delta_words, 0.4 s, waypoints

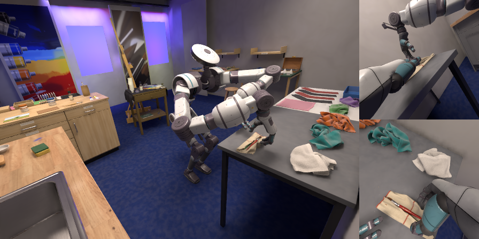R 420 517 845, -27 82 51, 64 54 -55, 66, tips 21 15 153, 30 101 155, 5 101 155. L 397 611 1077, 8 91 -41, -17 42 89, 35, tips 73 -128 92, 37 -177 119, 6 -189 126. Base. Camera 1407, -3 41 91, 100 8 0

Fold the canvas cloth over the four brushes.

R left 69 up 45 near 72 tipnear 2 ccw 2 tipright 18 close 1t500500500i500500500m500500500 L left 5 up 1 near 67 tipaway 0 close 1t500500500i500500500
